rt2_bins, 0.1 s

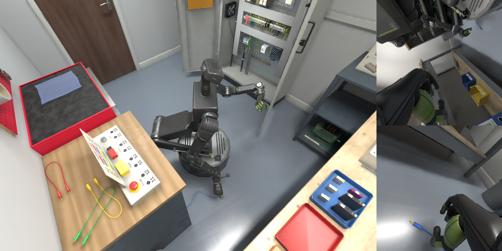R 139 -428 113, 8 1 -100, 12 -99 0, 18, tips 17 24 107, 17 70 108, 6 44 74, -10 40 66, -21 39 59. L 506 74 627, 55 -78 -30, 82 57 0, 15, tips 17 -26 106, 17 -68 108, 6 -44 74, -10 -40 66, -22 -39 60. Base. Camera -8 -936 1724, -8 62 -78, 100 4 -7

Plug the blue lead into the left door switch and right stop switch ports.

0 128 128 127 129 128 128 207 128 128 128 128 128 128 128 128 128 128 128 128 128 128 128 128 127 128 128 128 128 215 128 128 128 128 128 128 128 128 128 128 128 128 128 128 128 130 121 128
